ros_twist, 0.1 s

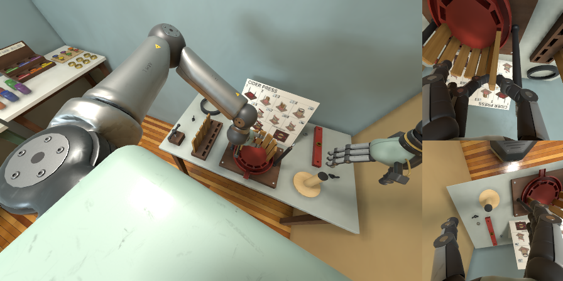R 497 -275 370, -1 0 -100, 0 100 0, 126, tips 0 -75 145, 23 74 147, 0 74 147, -23 74 147. L 532 97 219, 59 -2 -80, -8 99 -8, 5, tips 0 13 144, 23 -78 145, 0 -10 146, -23 -77 146. Base. Camera 115 35 798, 45 28 -85, 52 -85 0

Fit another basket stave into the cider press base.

right_twist: {linear: {x: 0.000, y: 0.000, z: 0.000}, angular: {x: 0.00, y: 0.00, z: 0.00}}
right_gripper: {position: 0.126}
right_thumb: {thumb_x: 0.000, thumb_y: 0.000, thumb_z: 0.000}
right_index: {index_x: 0.000, index_y: 0.000, index_z: 0.000}
right_middle: {middle_x: 0.000, middle_y: 0.000, middle_z: 0.000}
right_ring: {ring_x: 0.000, ring_y: 0.000, ring_z: 0.000}
left_twist: {linear: {x: 0.009, y: 0.000, z: -0.014}, angular: {x: 0.03, y: 0.00, z: 0.02}}
left_gripper: {position: 0.000}
left_thumb: {thumb_x: 0.000, thumb_y: 0.000, thumb_z: 0.000}
left_index: {index_x: 0.000, index_y: 0.000, index_z: 0.000}
left_middle: {middle_x: 0.000, middle_y: 0.000, middle_z: 0.000}
left_ring: {ring_x: 0.000, ring_y: 0.000, ring_z: 0.000}
cmd_vel: {linear: {x: 0.000, y: 0.000}, angular: {z: 0.00}}
